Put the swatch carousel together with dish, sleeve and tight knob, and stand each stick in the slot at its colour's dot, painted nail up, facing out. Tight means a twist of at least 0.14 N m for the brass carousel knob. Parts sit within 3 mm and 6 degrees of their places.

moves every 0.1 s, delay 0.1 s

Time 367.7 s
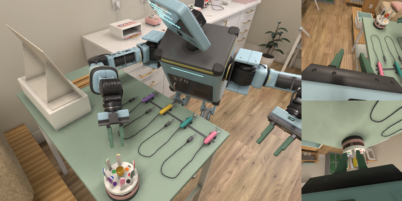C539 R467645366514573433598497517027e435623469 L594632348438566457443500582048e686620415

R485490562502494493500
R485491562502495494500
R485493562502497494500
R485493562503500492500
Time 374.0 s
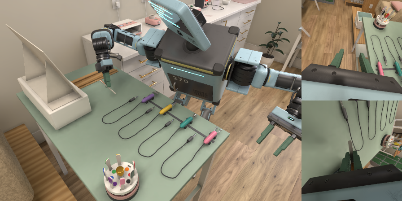C539 R445645454514579441556444438011e435616565 L594632349438566457443500582048e686620415

R519491440497480527500e465527413
R519491441498486523500
R521490441499492518500
R522491441500498513500
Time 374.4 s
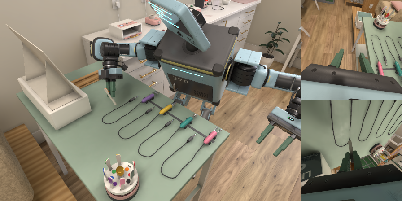C539 R453642429501580440585468458011e421627528 L593632349438566457443500582048e686621415

R523493442500503510500
R524493442500505508500
R524493443500506507500
R524494443500506507500
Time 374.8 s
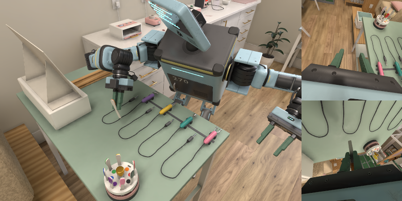C539 R463638403487580441587481455011e424627492 L594632348438566457443500582048e686621415

R525494443500506508500
R527495444500506508500
R527495444499506508500
R527495445499506507500
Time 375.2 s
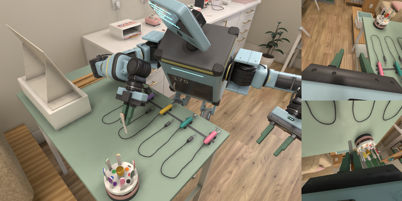C539 R475636379473578444584491447011e439621464 L594632348438566457443500582048e686621415

R525496447500505507500
R515499454500504506500
R504503460500503504500
R492508468
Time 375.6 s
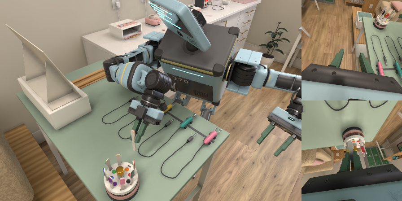C539 R483634358462575446581499441011e459615447 L594632348438566457443500582048e686621415

R486511475
R487514486
R493513495
R498509499
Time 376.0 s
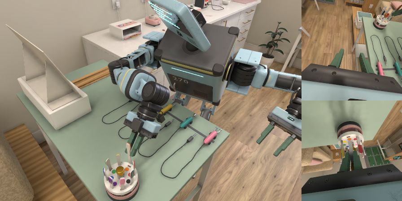C539 R480639349461575446580500441011e466615443 L593632348438566457443500582048e686621415

hold
hold
hold
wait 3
R499504501500499500500
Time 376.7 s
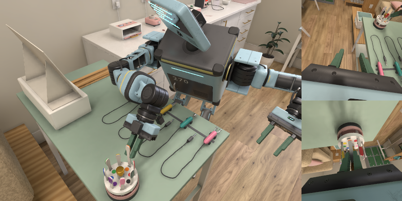C539 R479640349461575446580499441011e465617443 L594632348438566457443500582048e686621415

R498508502
R498509501
R500507500
hold
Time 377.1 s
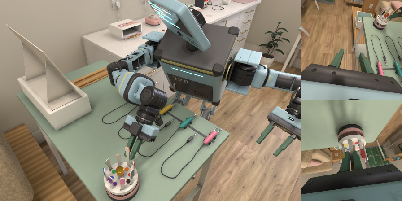C539 R479643349462575446581499441011e464618444 L593632349438566457443500582048e686621415

hold
R500500500
hold
R500501500
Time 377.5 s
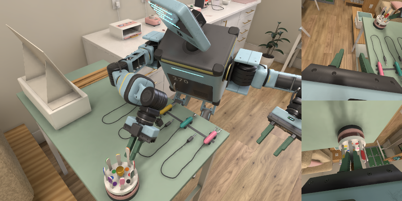C539 R479644349462575446581499441011e464618444 L594632348438566457443500582048e686621415

R500506500
R500512500
R500516500
R500516500
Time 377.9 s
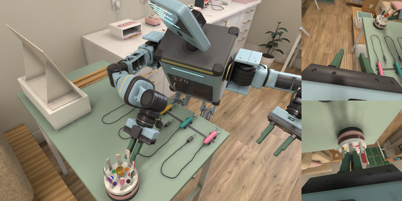C539 R479647349462575446581499441011e463620444 L594632349438566457443500582048e686621415

R500512500
R500508500
R501503499500504500500
R502501498500508500500
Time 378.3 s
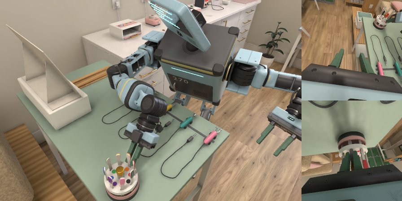C539 R479652349461575446581499441011e463623444 L594632349438566457443500582048e686621415

R503501498
R501502500
R500502500
hold
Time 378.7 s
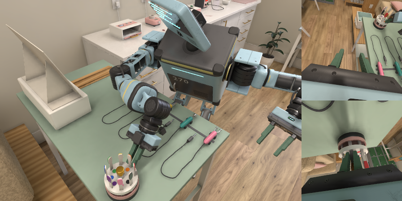C539 R480653349458575449577500436011e466622442 L594632348438566457443500582048e686621415

hold
hold
R500500500500501500514
R500500500500501500511
hold
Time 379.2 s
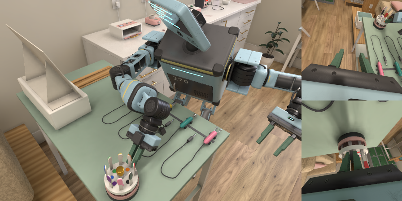C539 R480653349458575449576499435011e466622442 L594632349438566457443500582048e686621415

hold
hold
hold
hold
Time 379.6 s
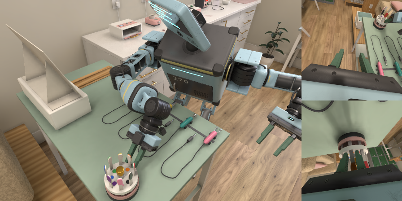C539 R480653349457575449576500435022e467622442 L594632349438566457443500582048e686621415

R505494507
R511488514
R516482521
R518478524500500500500e494493504
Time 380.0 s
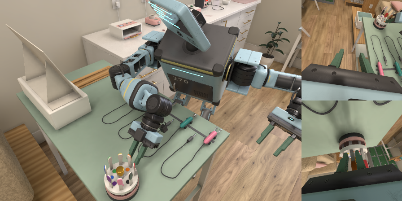C539 R482650351457575449576499435022e465621443 L593632348438566457443500582048e686621415

R517471527
R515467528
R514466527e495474506
R512469524e497465508
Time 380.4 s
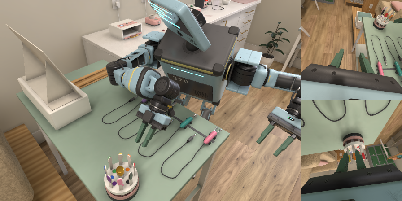C539 R489639363458575449576499435022e463616445 L594632348438566457443500582048e686620415

R509476519e498467508
R506483514e498474508
R504489509e500482505
R502494505e501488503
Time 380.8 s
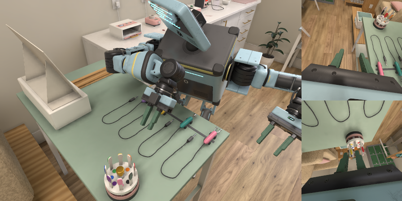C539 R494628371458575449576499436022e461603448 L594631349438566457443500582048e686620415

R501498502e500494502
hold
hold
hold
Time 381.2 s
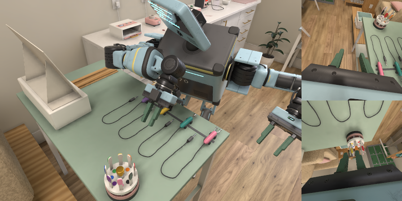C539 R494626372458575449576499435022e461600449 L594631348438566457443500582048e686620415

R500500500500500501500
hold
hold
hold
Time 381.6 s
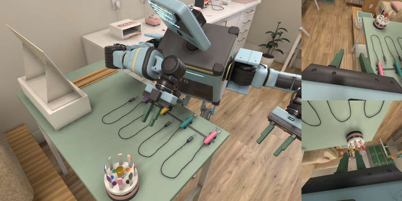C539 R494626372457575449576500435022e461600449 L594632349438566457443500582048e686620415

hold
hold
hold
hold
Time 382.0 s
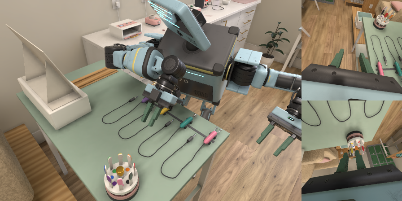C539 R494626372457575449576500435022e461600449 L594632349438566457443500582048e686620415

hold
hold
hold
hold
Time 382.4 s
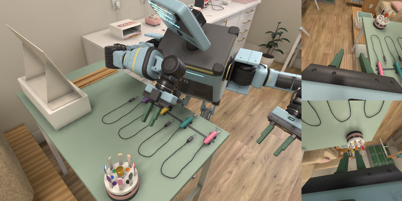C539 R494626372457575449576500435022e461600449 L594632349438566457443500582048e686620415

done
